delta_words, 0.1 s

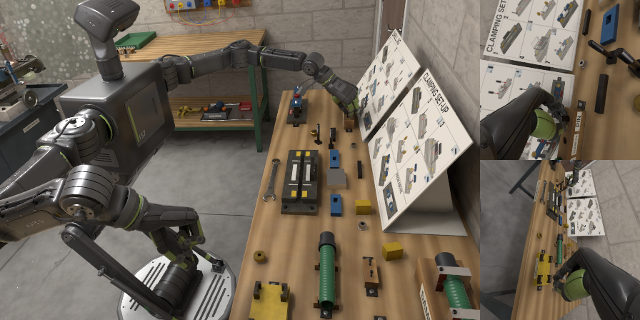R -150 502 464, 27 91 -30, 69 4 73, 0, tips 14 37 123, 19 48 125, 6 44 68, -10 41 60, -22 40 55. L 323 642 1239, 33 90 28, -65 0 76, 7, tips 15 -35 124, 24 -57 125, 7 -58 125, -10 -40 63, -21 -39 57. Base. Camera 703, -6 54 84, 99 12 0

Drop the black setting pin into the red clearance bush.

R right 0 tipaway 0t500502499i499502500m500500500r500500500l501500501 L right 0 close 7t502486495i499506498m500506497r500500497l500499498 B500500500
